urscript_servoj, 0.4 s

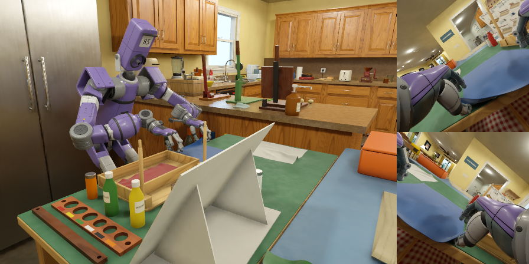R joints 76 41 -62 125 -2 -80 70, 558 -102 29, 45 0 -90, 90 0 45, 41, tips 15 19 125, 24 75 126, 6 75 125, -10 40 66. L joints 76 42 -62 126 -1 -80 70, 555 107 28, 44 0 -90, -90 0 -44, 41, tips 15 -19 124, 24 -75 125, 6 -75 125, -10 -41 66. Torso joints 320. Base. Camera 1344 -929 424, -60 76 -26, 78 62 1
servoj([1.3284, 0.7165, -1.0827, 2.1861, -0.0269, -1.3989, 1.2131]) # right
rq_move(146) # right
set_thumb([0.015, 0.019, 0.125]) # right
set_index([0.024, 0.075, 0.126]) # right
set_middle([0.006, 0.075, 0.125]) # right
set_ring([-0.010, 0.040, 0.066]) # right
servoj([1.3269, 0.7392, -1.0854, 2.1988, -0.0174, -1.3937, 1.2228]) # left
rq_move(146) # left
set_thumb([0.015, -0.019, 0.124]) # left
set_index([0.024, -0.075, 0.125]) # left
set_middle([0.006, -0.075, 0.125]) # left
set_ring([-0.010, -0.041, 0.066]) # left
set_torso([0.320])
set_base([0.000, 0.000, 0.0000])

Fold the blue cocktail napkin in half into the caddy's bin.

servoj([1.3462, 0.7110, -1.0617, 2.1810, 0.0789, -1.4342, 1.1825]) # right
rq_move(182) # right
set_thumb([0.015, 0.025, 0.125]) # right
set_index([0.024, 0.066, 0.126]) # right
set_middle([0.006, 0.068, 0.125]) # right
servoj([1.3485, 0.7281, -1.0669, 2.1906, 0.0882, -1.4333, 1.1883]) # left
rq_move(173) # left
set_thumb([0.015, -0.024, 0.124]) # left
set_index([0.024, -0.070, 0.125]) # left
set_middle([0.006, -0.070, 0.125]) # left
set_ring([-0.010, -0.040, 0.066]) # left
